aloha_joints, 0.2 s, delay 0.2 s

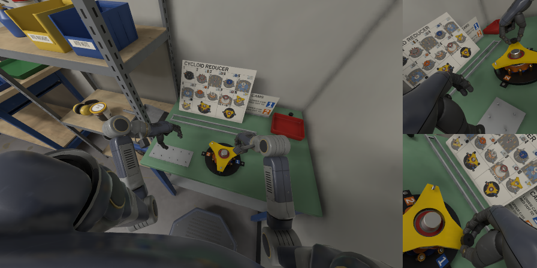R joints 4 14 -20 106 11 -83 -8, 466 -69 74, -1 0 -100, 88 47 0, 16, tips 15 31 124, 23 63 125, 6 62 125, -10 40 62, -21 39 56. L joints 44 9 -9 118 49 -104 -38, 389 238 127, 4 -25 -97, -86 48 -16, 64, tips 15 -7 124, 24 -86 126, 6 -86 125, -10 -40 66, -22 -39 60. Torso joints 631. Base. Head 16 54. Camera 103 20 642, 56 16 -81, 28 -96 0
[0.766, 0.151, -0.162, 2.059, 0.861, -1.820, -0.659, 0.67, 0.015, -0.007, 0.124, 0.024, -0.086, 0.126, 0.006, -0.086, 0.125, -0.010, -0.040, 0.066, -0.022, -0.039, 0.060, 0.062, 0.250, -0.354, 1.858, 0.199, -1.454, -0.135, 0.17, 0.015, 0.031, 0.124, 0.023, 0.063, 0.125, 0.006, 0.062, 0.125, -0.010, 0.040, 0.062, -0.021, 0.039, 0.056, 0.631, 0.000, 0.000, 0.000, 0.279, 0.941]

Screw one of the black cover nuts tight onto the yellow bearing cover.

[0.765, 0.152, -0.163, 2.058, 0.860, -1.819, -0.659, 0.66, 0.015, -0.007, 0.124, 0.024, -0.086, 0.126, 0.006, -0.086, 0.125, -0.010, -0.040, 0.065, -0.021, -0.039, 0.060, -0.196, 0.307, -0.407, 1.794, -0.386, -1.664, 0.826, 0.01, 0.018, 0.062, 0.111, 0.021, 0.047, 0.119, 0.005, 0.047, 0.118, -0.009, 0.040, 0.058, -0.021, 0.040, 0.052, 0.631, 0.000, 0.000, 0.000, 0.279, 0.941]
